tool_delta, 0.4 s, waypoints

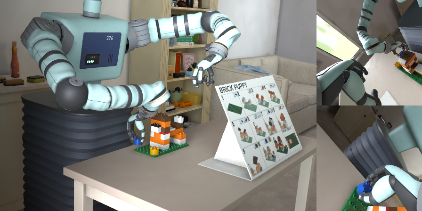R -53 421 1353, 12 99 12, -72 0 70, 24, tips 13 19 104, 19 56 105, 3 56 105. L 159 226 1330, 0 100 0, 70 0 71, 28, tips 13 -12 91, 13 -67 92, 5 -37 62. Base. Camera 467, 1 22 98, 100 -5 0

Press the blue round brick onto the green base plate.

R493502511499499495485t501515497i499492498m501492497 L500500500500500500501t500499500i500500500m500500500 B500500500
